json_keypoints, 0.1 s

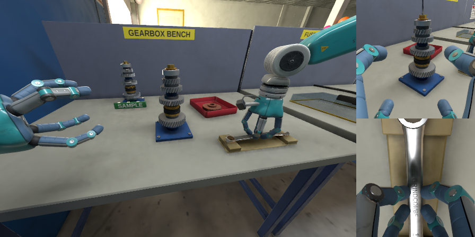R 330 -412 36, 0 1 -100, 49 -87 -1, 22, tips 0 -17 121, 17 0 122, 0 18 122, -18 0 122. L 438 29 170, 43 -90 -1, -64 -31 70, 90, tips 0 52 123, 51 0 123, 0 -51 124, -51 0 123. Base. Camera 159 -41 259, 79 -40 -46, -45 -89 0
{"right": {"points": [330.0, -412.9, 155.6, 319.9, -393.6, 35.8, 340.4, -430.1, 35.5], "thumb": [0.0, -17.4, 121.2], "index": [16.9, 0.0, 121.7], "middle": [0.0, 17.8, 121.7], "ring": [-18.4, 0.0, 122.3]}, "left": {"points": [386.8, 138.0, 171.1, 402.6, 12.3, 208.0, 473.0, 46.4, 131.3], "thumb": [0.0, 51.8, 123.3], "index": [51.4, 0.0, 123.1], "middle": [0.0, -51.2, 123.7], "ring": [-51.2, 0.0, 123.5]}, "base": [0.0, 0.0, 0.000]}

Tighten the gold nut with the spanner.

{"right": {"points": [331.6, -411.1, 185.4, 324.5, -399.5, 65.4, 337.8, -422.6, 65.3], "thumb": [0.0, -8.4, 117.3], "index": [1.9, 0.0, 113.7], "middle": [0.0, 2.8, 113.7], "ring": [-2.4, 0.0, 113.3]}, "left": {"points": [386.5, 138.2, 171.3, 402.2, 12.6, 208.4, 472.9, 46.7, 131.4], "thumb": [0.0, 51.6, 123.2], "index": [51.7, 0.0, 123.1], "middle": [0.0, -50.7, 123.5], "ring": [-51.6, 0.0, 123.4]}}
